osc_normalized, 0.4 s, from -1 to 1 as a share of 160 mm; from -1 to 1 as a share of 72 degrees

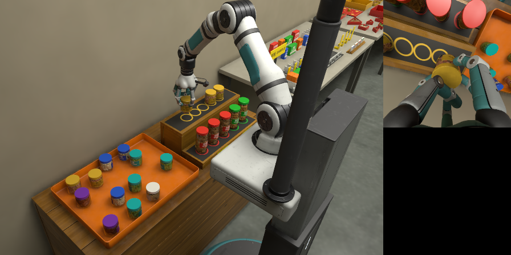R 614 -190 272, 0 0 -100, 61 79 0, 48, tips 0 28 100, 34 -13 148, 21 27 147, -20 27 147, -33 -12 149. Base. Camera -260 839 1141, 50 -62 -61, -76 -65 4

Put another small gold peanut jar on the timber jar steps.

[0.059, -0.664, -0.033, 0.004, 0.003, 0.300, 0.58, 0.000, 0.000, 0.000, 0.000, 0.000, 0.000, 0.000, 0.000, 0.000, 0.000, 0.000, 0.000, 0.000, 0.000, 0.000, 0.000, 0.000, 0.000]
